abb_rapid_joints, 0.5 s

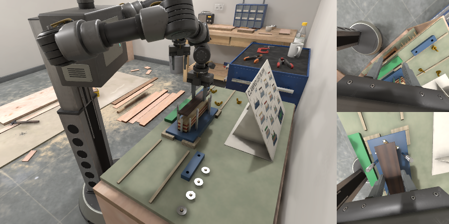R joints 103 -2 -115 85 -66 15 -67, 523 -8 151, 0 0 -100, 91 -42 0, 44. L joints 115 32 -112 132 -70 10 109, 409 211 216, 0 0 -100, 98 20 0, 53. Torso joints 779. Base. Camera 498 -843 600, -12 83 -54, 99 13 -2
T_ROB_R: MoveAbsJ [103.4,-2.4,-115.0,85.3,-65.6,15.4,-67.1], vmax, fine, tool0;
T_ROB_R: g_MoveTo 44.1;
T_ROB_L: MoveAbsJ [114.6,31.6,-112.0,131.8,-70.1,9.9,109.4], vmax, fine, tool0;
T_ROB_L: g_MoveTo 53.1;
Set_torso [778.7];
Set_base [0.0,0.0,0.0];

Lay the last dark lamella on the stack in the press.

T_ROB_R: MoveAbsJ [100.0,-3.4,-116.8,83.5,-64.0,12.7,-67.6], vmax, fine, tool0;
T_ROB_R: g_MoveTo 34.6;
T_ROB_L: MoveAbsJ [114.6,31.7,-112.0,131.8,-70.1,9.9,109.4], vmax, fine, tool0;
